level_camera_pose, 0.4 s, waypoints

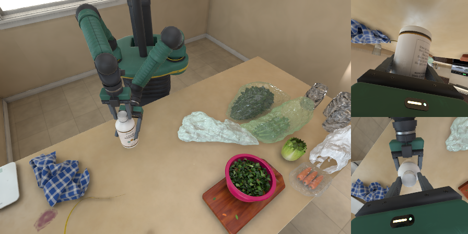R -229 626 557, 0 100 0, 100 0 3, 51. L -232 745 541, -11 38 -92, 99 0 -12, 84. Base. Camera 875, 0 75 66, 100 0 0
R443656389500600500600500503051 L442686385489538408599500488084 B500500500

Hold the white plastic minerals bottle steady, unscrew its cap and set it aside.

R443656389501600500599499514032 L442686385489538408599500488074
